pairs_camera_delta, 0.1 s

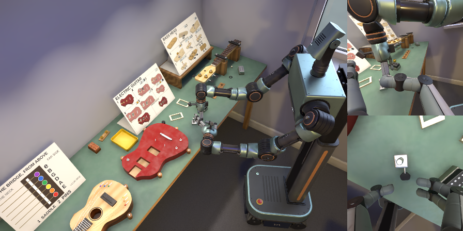R 179 5 1914, 6 67 74, -1 -74 67, 41, tips 0 -29 130, 12 28 131, -12 29 131. L 230 25 1755, 21 -62 75, 96 26 -5, 55, tips 0 -28 106, 12 -100 131, -12 -100 131. Base. Camera 1497, -6 -67 -74

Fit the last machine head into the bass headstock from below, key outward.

R: position x=+1 y=+6 z=+6 grip=+1 thumb thumb_x=+0 thumb_y=-1 thumb_z=+0 index index_x=+0 index_y=+0 index_z=+0 middle middle_x=+0 middle_y=+0 middle_z=+0 | L: position x=+0 y=+0 z=+0 grip=+1 thumb thumb_x=+0 thumb_y=+0 thumb_z=+0 index index_x=+0 index_y=+0 index_z=-1 middle middle_x=+0 middle_y=+0 middle_z=+0 | base forward=+0 left=+0 turn_left=+0.0
